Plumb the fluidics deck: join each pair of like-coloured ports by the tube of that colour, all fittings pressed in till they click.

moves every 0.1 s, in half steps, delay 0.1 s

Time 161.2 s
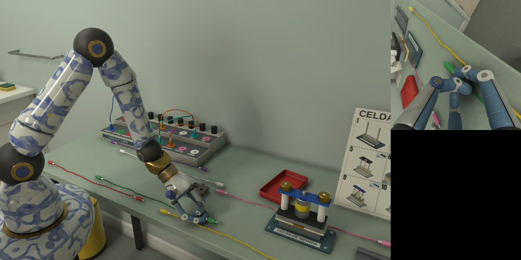C525 R498657432560570462440571537008t500521617i508500641m493500641e435535451

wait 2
Rt500500502i487498494m511497494
Ri481494485m517494486
hold
Rt500500498i482496486
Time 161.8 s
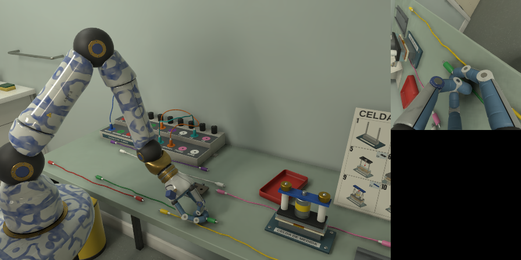C525 R498657432560570462440571537008t500521620i507497639m493497639e435535451

Ri483498489m517498489
hold
hold
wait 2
R500492500
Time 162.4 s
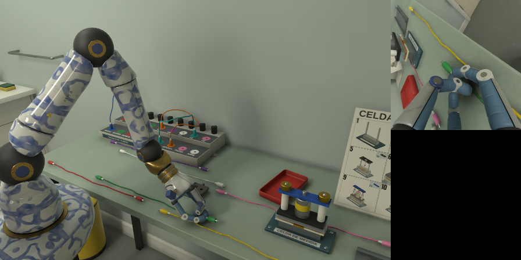C525 R498657432560570462440571537008t500521617i507496639m493497639e435535451

R498480503502502501500
R495460506502504504500
R494438511502508507500
R493416512507514510500
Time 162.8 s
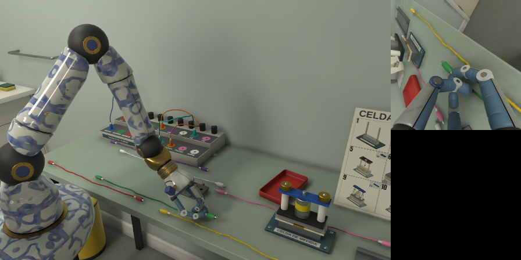C525 R497651433558572461440570539008t500521617i507496639m493497639e428529448

R491402515511522516500
R487396523515528519500
R482398534519528522500
R472410546520528520500
